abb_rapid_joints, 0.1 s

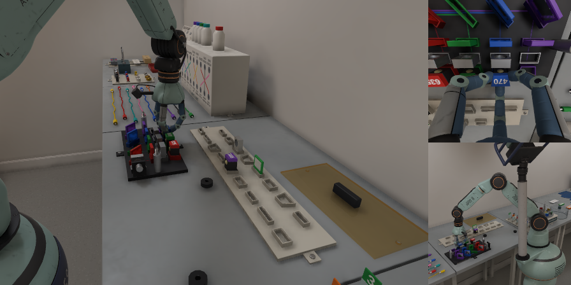R joints -47 37 94 -4 46 -9, 340 398 48, -5 1 -100, 51 86 -1, 18, tips 0 -19 145, 19 12 145, -8 5 142. Torso joints 283. Base. Camera 185 -399 393, 32 84 -43, 94 -35 3
MoveAbsJ [-47.0,37.2,93.7,-4.2,45.6,-9.3], vmax, fine, tool0;
g_MoveTo 17.6;
Set_thumb [0.0,-19.0,144.6];
Set_index [18.6,11.7,145.0];
Set_middle [-7.8,5.2,142.5];
Set_torso [283.0];
Set_base [0.0,0.0,0.0];

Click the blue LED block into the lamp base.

MoveAbsJ [-47.3,37.3,93.9,-4.5,45.5,-8.6], vmax, fine, tool0;
g_MoveTo 0.0;
Set_thumb [0.0,-15.1,142.6];
Set_index [13.1,7.7,142.5];
Set_middle [-3.3,2.2,139.4];
Set_base [-0.1,0.0,0.0];
